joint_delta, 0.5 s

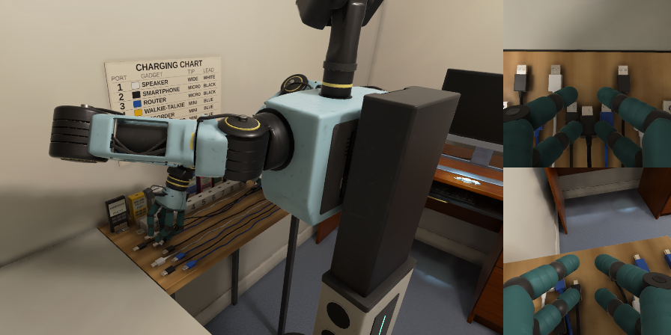R joints 95 2 -132 87 89 -101 -95, 422 -178 52, 3 -80 -60, -100 1 -6, 13, tips 19 -14 131, 19 15 131, -19 15 131, -19 -15 131. L joints 98 53 -125 126 73 -90 -97, 343 282 53, -6 42 -91, 99 14 0, 17, tips 19 17 131, 19 -16 131, -19 -12 130, -19 15 131. Torso joints 692. Base. Camera -322 557 579, 68 -60 -42, -65 -76 5

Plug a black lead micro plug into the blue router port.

R477490486482471536441501t500499500i500500500m500500500r500500500 L500500500500500500500501t500499500i500500500m500512494r500487495 B500500500
